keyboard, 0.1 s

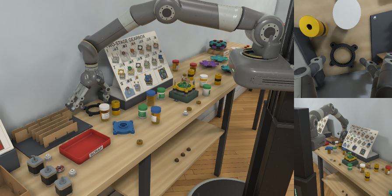R -254 599 1176, 0 100 0, -81 0 -59, 104, tips 0 -65 176, 30 123 159, 0 63 178, -30 122 159. Base. Camera 647, 1 44 90, 100 -1 0

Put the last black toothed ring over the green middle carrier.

> d1 f2
